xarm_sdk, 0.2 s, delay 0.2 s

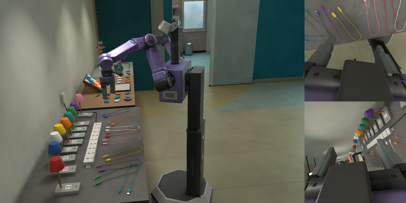R 642 -207 1280, 36 87 -33, -2 -35 -94, 94. L 350 469 1212, 0 0 -100, 0 -100 0, 94. Base. Camera -430 1863 1757, 31 -88 -36, -95 -32 -4
right.set_servo_cartesian([642.3, -207.3, 1279.9, -109.5, -5.9, -20.4])
right.set_gripper_position(850)
left.set_servo_cartesian([350.3, 469.4, 1212.1, -179.9, -0.1, -0.1])
left.set_gripper_position(850)
base.move(0.0, 0.0, 0.0)

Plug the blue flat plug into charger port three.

right.set_servo_cartesian([644.5, -206.3, 1278.5, -109.6, -5.8, -20.5])
left.set_servo_cartesian([352.1, 470.0, 1211.4, -180.0, -0.1, -0.1])
base.move(-0.6, 0.0, 0.1)
